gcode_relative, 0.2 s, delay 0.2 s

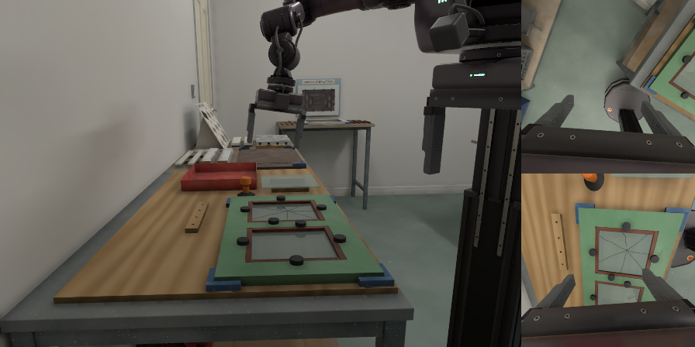R 413 -281 207, 17 2 -99, -94 29 -16, 110. L 443 252 234, 0 0 -100, 0 -100 0, 110. Camera 833 484 330, -43 -87 -23, -89 45 -2

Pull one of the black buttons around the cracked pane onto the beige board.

T1 G91 G1 X-14.4 Y-14.9 Z3.0 A-0.1 B2.9 C-2.5 S110.0
